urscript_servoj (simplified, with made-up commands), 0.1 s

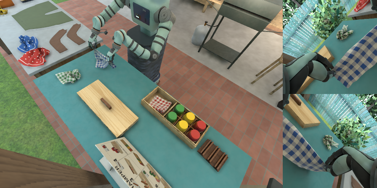R joints 53 31 -31 107 67 -121 90, 549 -117 913, -1 0 -100, 100 0 -1, 0, tips 13 35 102, 17 47 104, 3 48 104. L joints 51 23 -27 106 62 -126 88, 549 104 913, 0 0 -100, -100 0 0, 0, tips 14 -35 103, 18 -47 104, 3 -47 104. Torso joints 219. Base. Camera 1006 773 1646, -45 -33 -83, -68 73 7
right: servoj([0.9225, 0.5347, -0.5463, 1.8699, 1.1608, -2.1134, 1.5763])
right: rq_move(255)
right: set_thumb([0.013, 0.035, 0.102])
right: set_index([0.017, 0.047, 0.104])
right: set_middle([0.003, 0.048, 0.104])
left: servoj([0.8851, 0.4036, -0.4648, 1.8531, 1.0839, -2.1966, 1.5347])
left: rq_move(255)
left: set_thumb([0.014, -0.035, 0.103])
left: set_index([0.018, -0.047, 0.104])
left: set_middle([0.003, -0.047, 0.104])
set_torso([0.219])
set_base([0.000, 0.000, 0.0000])

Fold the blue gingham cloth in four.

right: servoj([0.9220, 0.5341, -0.5489, 1.8567, 1.1479, -2.0937, 1.5615])
right: set_thumb([0.014, 0.040, 0.101])
right: set_index([0.017, 0.043, 0.103])
right: set_middle([0.003, 0.046, 0.103])
left: servoj([0.8880, 0.4031, -0.4648, 1.8350, 1.0815, -2.1784, 1.5232])
left: rq_move(253)
left: set_thumb([0.014, -0.041, 0.100])
left: set_index([0.017, -0.042, 0.102])
left: set_middle([0.004, -0.045, 0.103])
